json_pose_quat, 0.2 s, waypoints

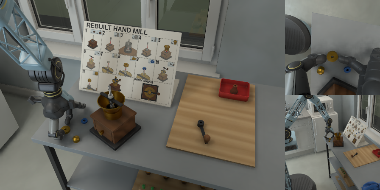R 632 184 12, 0 1 -100, 98 17 0, 33, tips 0 -29 158, 30 122 160, 0 27 160, -30 121 160. Base. Camera 107 -351 769, 70 28 -66, 35 -94 -3
{"arm": {"position": [0.632, 0.184, 0.012], "rotation": [0.001, -0.643, -0.766, -0.002], "gripper": 0.033, "thumb": [0.000, -0.029, 0.158], "index": [0.030, 0.122, 0.160], "middle": [0.000, 0.027, 0.160], "ring": [-0.030, 0.121, 0.160]}, "base": [0.000, 0.000, 0.000]}

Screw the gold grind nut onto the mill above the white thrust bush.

{"arm": {"position": [0.632, 0.184, 0.010], "rotation": [0.001, -0.643, -0.766, -0.004], "gripper": 0.030, "thumb": [0.000, -0.028, 0.158], "index": [0.030, 0.125, 0.157], "middle": [0.000, 0.026, 0.160], "ring": [-0.030, 0.124, 0.157]}}
